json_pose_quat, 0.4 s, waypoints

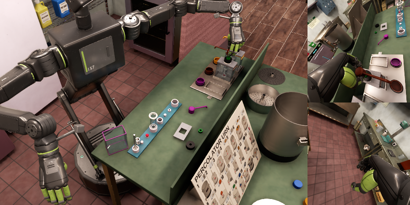R 539 -398 264, 1 0 -100, 93 -37 1, 50, tips 15 14 124, 21 79 125, 4 80 125, -12 80 122, -27 82 109. L 348 646 200, -1 -3 -100, -84 55 -1, 20, tips 14 -28 124, 26 -63 125, 7 -63 124, -10 -43 56, -22 -42 51. Base. Camera 1016 -423 1066, -54 43 -73, 63 77 -1
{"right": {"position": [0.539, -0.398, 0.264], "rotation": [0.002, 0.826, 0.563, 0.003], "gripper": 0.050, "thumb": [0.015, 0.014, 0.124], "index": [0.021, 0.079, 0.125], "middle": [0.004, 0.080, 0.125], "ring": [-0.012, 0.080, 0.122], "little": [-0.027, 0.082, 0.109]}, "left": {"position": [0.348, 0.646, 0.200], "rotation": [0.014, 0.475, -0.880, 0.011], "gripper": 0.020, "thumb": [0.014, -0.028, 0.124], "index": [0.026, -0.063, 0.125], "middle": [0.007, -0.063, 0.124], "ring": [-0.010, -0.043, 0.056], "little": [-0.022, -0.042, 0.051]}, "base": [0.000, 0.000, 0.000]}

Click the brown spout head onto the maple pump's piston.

{"right": {"position": [0.541, -0.396, 0.265], "rotation": [0.003, 0.826, 0.563, 0.002], "gripper": 0.051, "thumb": [0.015, 0.015, 0.124], "index": [0.021, 0.080, 0.125], "middle": [0.004, 0.079, 0.125], "ring": [-0.012, 0.081, 0.122]}, "left": {"position": [0.349, 0.648, 0.197], "rotation": [0.019, 0.475, -0.880, 0.009], "gripper": 0.005, "thumb": [0.019, -0.061, 0.110], "index": [0.021, -0.045, 0.118], "middle": [0.006, -0.049, 0.118], "ring": [-0.011, -0.043, 0.056]}}
